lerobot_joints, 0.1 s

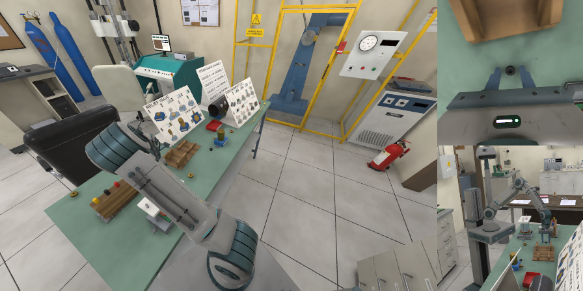R joints -32 46 -36 97 34 48 47, 597 65 873, 1 -1 -100, -91 -42 0, 41. Torso joints 510. Base. Camera -8 101 1529, 61 -44 -66, -59 -81 0
{"j1.pos": -32.3, "j2.pos": 45.6, "j3.pos": -36.1, "j4.pos": 97.2, "j5.pos": 33.5, "j6.pos": 48.1, "j7.pos": 47.0, "grip.pos": 37, "t1.pos": 509.5, "forward.pos": 0.0, "left.pos": 0.0, "turn_left.pos": 0.0}

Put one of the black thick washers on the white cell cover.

{"j1.pos": -32.3, "j2.pos": 45.6, "j3.pos": -36.1, "j4.pos": 97.1, "j5.pos": 33.5, "j6.pos": 48.1, "j7.pos": 47.0, "grip.pos": 1, "t1.pos": 509.5, "forward.pos": 0.0, "left.pos": 0.0, "turn_left.pos": 0.0}
